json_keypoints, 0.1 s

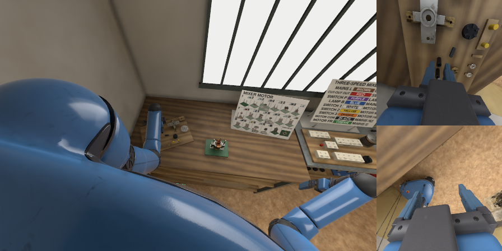R 452 -441 202, 0 0 -100, 0 -100 0, 94. L 430 457 66, 0 0 -100, -72 -69 0, 25. Base. Head 30 58. Camera 90 34 921, 46 27 -85, 50 -87 0
{"right": {"points": [451.6, -440.8, 321.6, 451.6, -383.8, 201.6, 451.6, -497.8, 201.6]}, "left": {"points": [430.8, 457.3, 186.2, 414.2, 441.9, 66.3, 446.3, 472.9, 66.2]}, "base": [0.0, 0.0, 0.000], "head": [0.523, 1.012]}

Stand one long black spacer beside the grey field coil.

{"right": {"points": [451.7, -440.8, 321.6, 451.7, -383.8, 201.6, 451.7, -497.8, 201.6]}, "left": {"points": [431.9, 457.4, 170.9, 415.3, 442.4, 50.9, 447.4, 473.3, 50.9]}, "base": [0.1, 0.0, 0.000]}
